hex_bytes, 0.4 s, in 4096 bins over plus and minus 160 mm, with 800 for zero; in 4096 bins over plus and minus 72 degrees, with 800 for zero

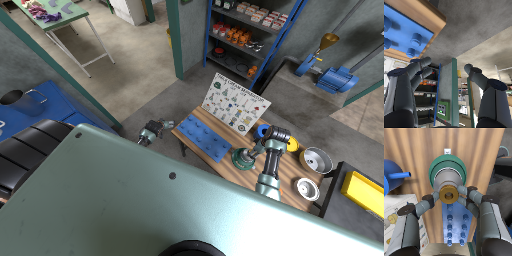R 356 731 216, -2 100 -1, -64 -2 -77, 32, tips 0 -25 146, 12 25 147, -12 24 147. L -176 767 432, 7 80 60, -99 0 12, 63, tips 0 41 146, 12 -39 147, -12 -39 147. Base. Camera 904, 0 89 45, 100 0 0

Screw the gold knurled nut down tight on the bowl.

7F67FF7FD7FD7FC9C2E348008967B980079F7D18007A37D28008008008008008007F7800800800800800800800800800800800800
